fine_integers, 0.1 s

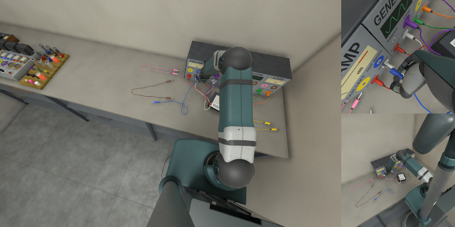R 690 173 954, 36 66 -65, 14 -73 -66, 3, tips 18 34 106, 18 58 108, 7 46 63. Base. Camera -2 189 1756, 40 11 -91, 26 -96 0
69009,17277,95426,-23394,17,-5150,332,1835,3356,10597,1832,5822,10758,675,4554,6258,0,0,0

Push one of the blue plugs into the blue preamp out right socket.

69791,17282,95382,-23245,691,-5399,0,1918,3827,10336,1960,5075,10348,677,4552,6268,5,0,0
